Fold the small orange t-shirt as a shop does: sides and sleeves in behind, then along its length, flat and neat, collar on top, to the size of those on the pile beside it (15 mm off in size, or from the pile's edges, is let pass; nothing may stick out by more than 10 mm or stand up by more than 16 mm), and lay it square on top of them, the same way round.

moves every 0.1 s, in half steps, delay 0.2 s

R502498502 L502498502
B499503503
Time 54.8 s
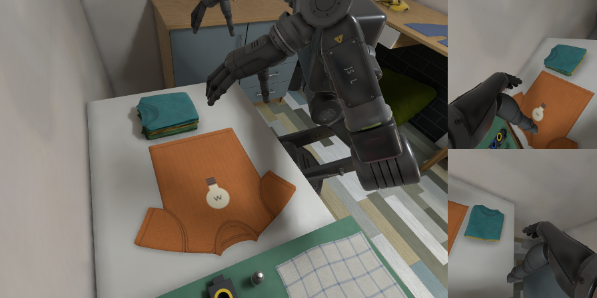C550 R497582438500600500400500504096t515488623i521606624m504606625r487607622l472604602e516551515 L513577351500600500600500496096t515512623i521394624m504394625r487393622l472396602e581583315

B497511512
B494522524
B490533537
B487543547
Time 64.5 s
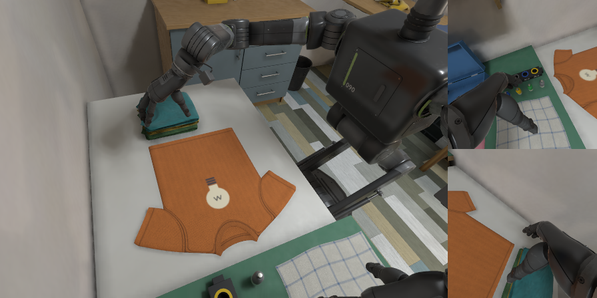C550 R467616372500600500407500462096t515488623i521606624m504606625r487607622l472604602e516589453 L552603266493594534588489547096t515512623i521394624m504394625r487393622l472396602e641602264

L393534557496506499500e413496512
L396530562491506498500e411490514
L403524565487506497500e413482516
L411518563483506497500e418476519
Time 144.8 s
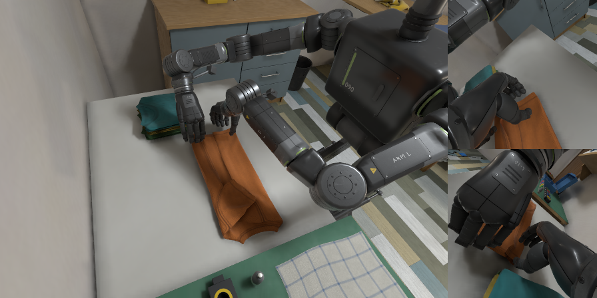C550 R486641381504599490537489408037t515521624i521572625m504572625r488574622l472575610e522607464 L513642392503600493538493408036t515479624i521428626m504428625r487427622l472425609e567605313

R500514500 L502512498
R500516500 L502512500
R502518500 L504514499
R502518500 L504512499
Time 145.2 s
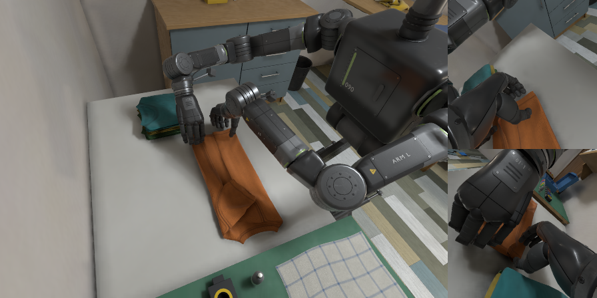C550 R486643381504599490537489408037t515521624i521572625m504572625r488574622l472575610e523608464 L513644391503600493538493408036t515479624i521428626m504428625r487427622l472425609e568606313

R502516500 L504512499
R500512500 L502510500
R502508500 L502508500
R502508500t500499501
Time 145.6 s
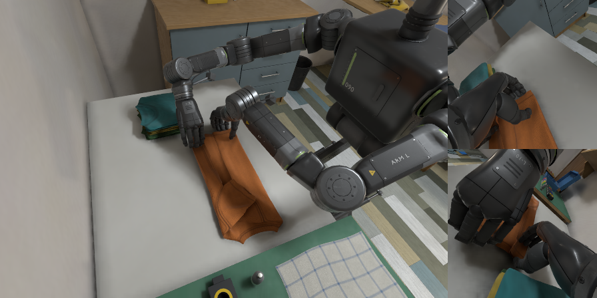C550 R486647381504599490537489408036t515521624i521572625m504572625r488574622l472575610e523609463 L513647392503600493538493408036t515479624i521428626m504428625r487427622l472425609e568607313

hold
Rt500500501i500499500m500499500r500498500l500499500 Lt500498500i500501500m500502500r500502500l500502500
R504508497498500498500t500505500i500496500m500498500r500493500l500494500 L502502498t500494499i500503499r500507500l500507500
Rt500511498i500493499m500496499l500493500 L503502495498500500500t501487498i500507499m500503499
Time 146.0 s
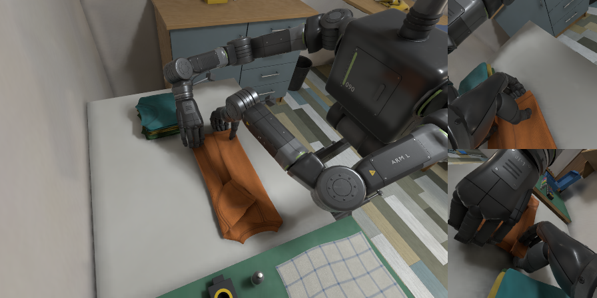C550 R486647381504599490537489408036t515522624i521572625m504572625r488574622l472575610e523609463 L513647392503600494538493408036t515479624i521428625m504428625r487427622l472425609e569608313

R505508495t501517496i500490498m500495499r500495500 L503502493t501483496i500509498m500504498r500505500l500505500
R505508493498500498500t501515496i500492498m500495499r500496500l500496500 L505502493498500498500t501486497i500508499m500505499r500503500l500503500
Ri499494499m500496500r500496500l500497500 L505500493498500498500t501491498i500506499m500504500r500503500l500503500
R504502497498500498500t500505499i499495499m500497500l500496500 Lt501495499m500504500r500503500l500503500
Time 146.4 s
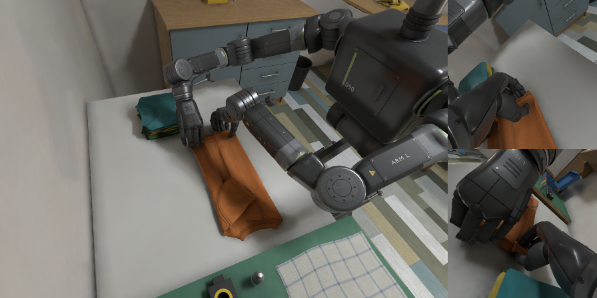C550 R486648381504599489537488408016t516535622i521564624m504567624r488566622l472568610e524610463 L513648391503600493538492408017t516466622i521436624m504432624r487434622l472432609e569608313

R504502497m500497500r500497500 L503500495498500500500t501495499i500504499m500504500r500504500l501504500
R504502497r500497500l501497500 L503500495498500498500r500504500
R504502497498500500500t500504499i500496499m500497500r500497500l501498500 L505500495496500499500i500505499m500503500l500503500
R504502497i500496499l500498500 L505500495t500495499r500503500l500502500
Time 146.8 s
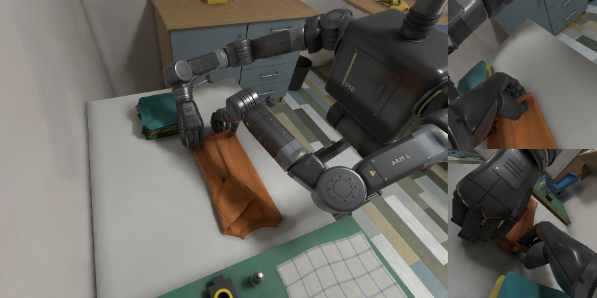C550 R486648380505599487537486408008t516539621i520561624m504563624r488562622l472564610e524610463 L514648390503600492538491408008t516461621i521439624m504437624r487438622l472436609e569608313

R504502497t500505499i500495500 L505500495i500506499m500502499l500502500
R503502495500500498500t500506499m500498500r500499500l500499500 L505500493498500498500t501494498m500503499r500502500l500502500
R505504495t500506498i500495499m500497500r500498500l500498500 Lt501493498i500507499r500502500
R503504495t500507498i500494499m500496500r500497500l500497500 L503500495m500503500
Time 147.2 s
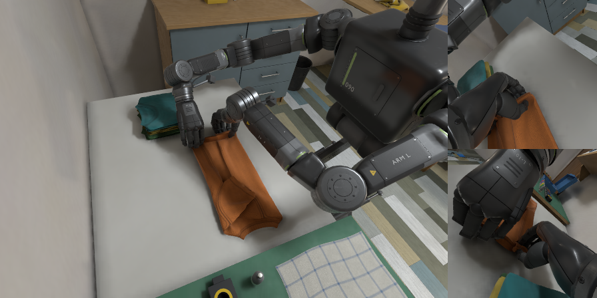C550 R487648380505599486537485408006t516540621i520559624m504562624r488560622l472562610e524611463 L514648389504599490537489408006t516460621i521440624m504438624r487440622l472439609e569607313

R504504497500500500500t500506499i500495499m500497500 L503502495r500502500l500501500
Rt500504499i500496499m500498500 Lt500494498r500502499l500502500
Rt499502500i500497499r500498500l500498500 Lt500497500i499505499r500503499
Rt499500500i500498500 Lt499500500i499503499m500501500
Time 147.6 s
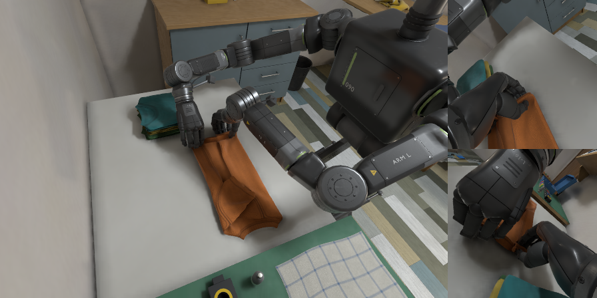C550 R487647379506599485537484409005t517539622i521559625m504560624r488557622l472559610e524611462 L514648389504599489537488408006t516461622i521441625m504440624r487442622l472440609e568607312

Rt499499501i500499500m500499500 Lt499501500l500501500
Rt499498501 Lt500501501i500502500l500501500
Rt499497501r500499500 Lt500501501i500501500
Rl500499500 Lt500502501
Lt500501500r500502500l500501500
Rt499502500i500497500m500499500 Lt500496499i500503499m500502500
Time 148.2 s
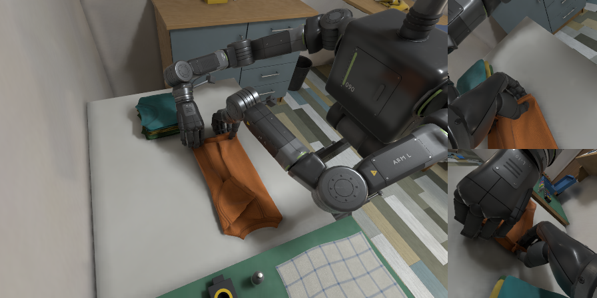C550 R487647379506599485537484409006t516538623i521559625m504559625r488554622l472557610e524611462 L514648389504599489537488408009t515464624i521441625m504440625r487444621l472443609e569607312

R502504500t500508497i500494498m500497499 L502500498t501489496i500506498m500503499
Rt500512496i500492498m500496499 Lt501486496i500508498m500504499
Rt500512496i500492497r500499500 Lt501487496
hold
Rt500512496m500496499l501499500 Lt501487495i499509497m500504498r501502500l500501500
R502502500 L504498499
R504500499i499491497m501495498 L504496499
R504494497r500499500 L504492497i500509497m501504499
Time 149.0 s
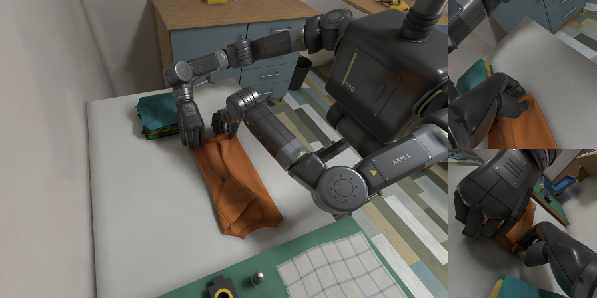C550 R487647379506599485537484409004t517540623i521558625m504558625r488553622l472556610e524611462 L514647389505599489537488408004t516462623i521442625m504442624r487446622l472444609e568607312

R504488497502500502500l500499500 L503486495
R505480495504500501500t500512495 L505478493502500502500
R505474493505500503500 L507472493l501501500
R506470491 L506470491504500501500
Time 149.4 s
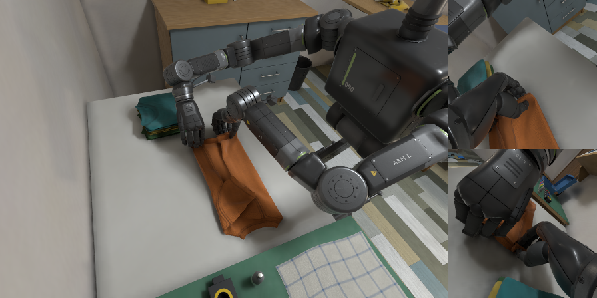C550 R487646378506599486537485408003t517540623i521558625m504557625r488553622l473555610e524611462 L514646388505599489537488408004t516461623i521442625m504443625r488446622l472445609e568606312

R506466489504500501500 L504468491504500501500
R506466489504500501500 L504468491504500501500
R506466489505500503500 L506468491502500502500
R506468491505500503500 L506470491502500502500
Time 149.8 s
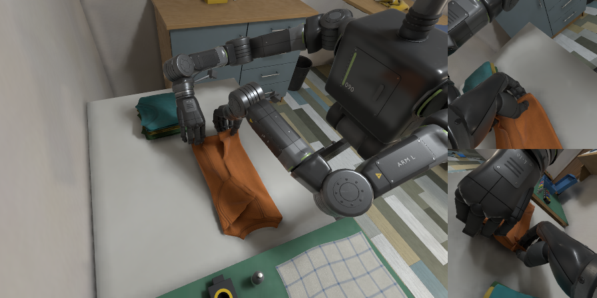C550 R488641377505599489537488408003t517540623i520558625m505557625r488552622l473554610e522608461 L515640386504600492538491408004t516461623i521442625m505443625r488446622l473446609e569605309

R507470493e491480494 L504470491504500501500e501486485
R505474493504500501500 L505474493
R503478493 L505478493502500502500
R505482493502500502500 L505484495
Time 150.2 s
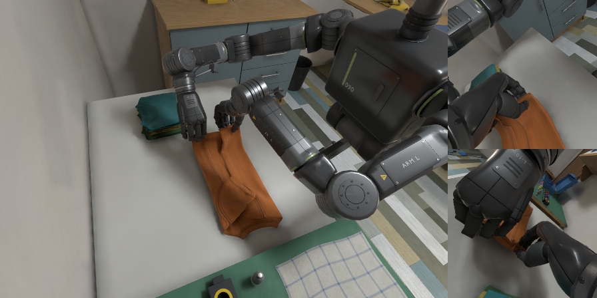C550 R488635375503600492538491408003t517540623i520558625m505557625r488552622l473554610e521605460 L516635385503600494538494408004t516461623i521442625m505443625r488446622l473446609e569603307

R505488497 L503488495
hold
R502496500
hold
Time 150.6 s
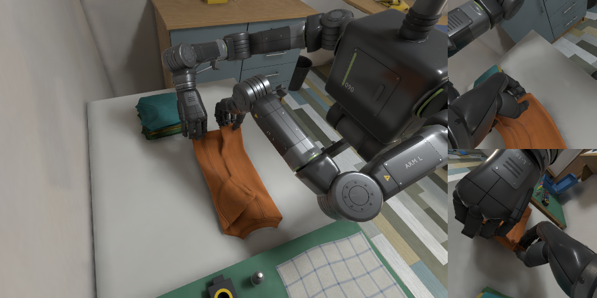C550 R489632374503600493538493408003t517540623i520558625m505557625r488552622l473554610e520603459 L516632384502600495538494407004t516461623i521442625m505443625r488446622l473446609e569601305

hold
R505492493 L505490495502500502500
R506484489502500500500 L506484491
R507478486502500502500 L507480486
R507478486 L507478486502500502500
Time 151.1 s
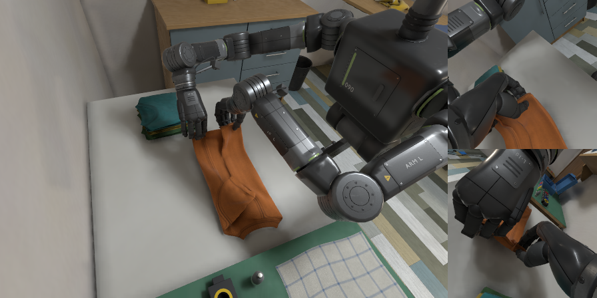C550 R489631374503600493538493408003t517540623i520558625m505557625r488552622l473554610e520603459 L516631384502600495538495407004t516461623i521442625m505443625r488446622l473446609e569601305

R509478486 L509478484
R509478484502500500500 L509478482502500502500
R510476480502500502500 L510478480
R510476478502500502500 L510476480504500501500
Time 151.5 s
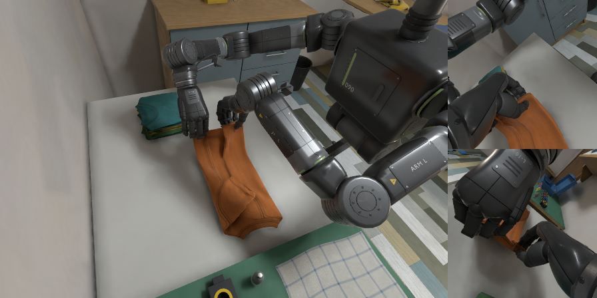C550 R490627371502600494537494407003t517540623i520558625m505557625r488552622l473554610e519601456 L517627381501600497538496407004t516461623i521442625m505442625r488446622l473446609e571600302

R512476477502500502500 L512476477
R512476477 L512476477504500501500
R511476475502500502500 L511476475
R511478473504500501500 L513478473504500501500
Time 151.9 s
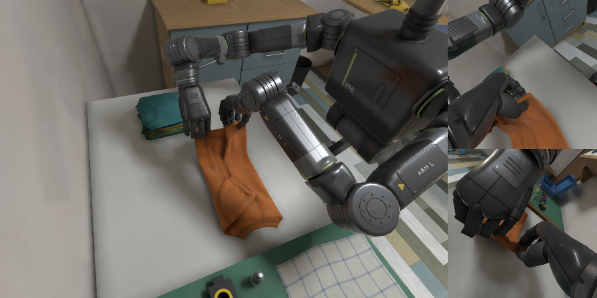C550 R491623367502600496537496407003t517540623i520558625m505557625r488552622l473554610e517599453 L519623377500600499538499407004t516461623i521442625m505442625r488446622l473446609e573599299

R512478471504500501500 L512480471504500501500
R514478469504500501500 L514480469504500501500
R515480466 L516480468504500501500
R517478464503500504500 L515480464505500503500
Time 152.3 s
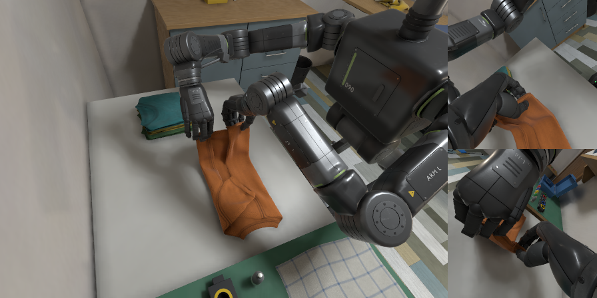C550 R493619362501600499537498407003t517540623i520558625m505557625r488552622l473554610e516596448 L521619372499600502538502407004t516461623i521442625m505442625r488446622l473446609e575599294

R517480462505500503500 L517482462507500503500
R517482462505500503500 L519484461507500503500
R519486461504500501500 L518486459506500501500
R519490461504500501500 L518490459504500501500
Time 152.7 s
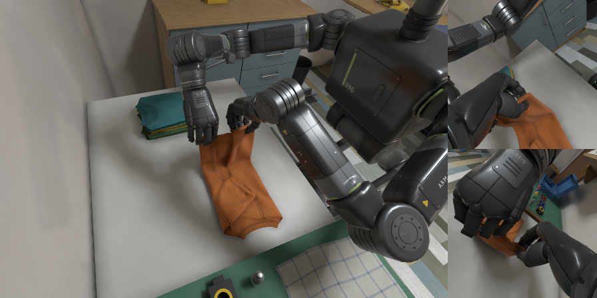C550 R496615354500600501538501407003t517540623i520558625m505557625r488552622l473554610e516593441 L523616365498600506538506408004t516461623i521442625m505442625r488446622l473446609e580599289

R518494459505500503500e503482463 L516494460505500503500
R518498458 L518500459507500503500
R518500458503500504500 L518502458507500503500
R518502458504500501500 L520504457506500501500
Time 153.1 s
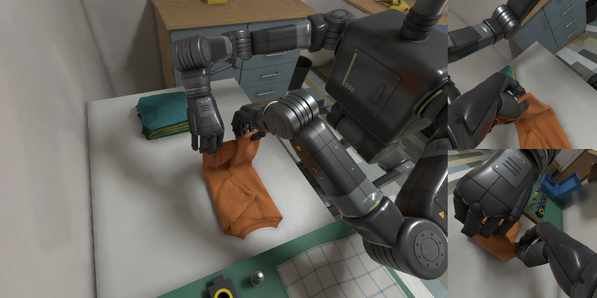C550 R499614346498600505538505407003t517539623i520558625m505557625r488552622l473554610e516590433 L526614357496599509538510408004t516461623i521442625m505442625r488446622l473446609e586600283

R518502459505500503500 L518504458505500503500t501487496
R518506459 L518506458507500503500e542506475
R519506461503500504500 L516508460507500503500
R517508464504500501500 L517510464t501487495i499510496m500505498r500502500
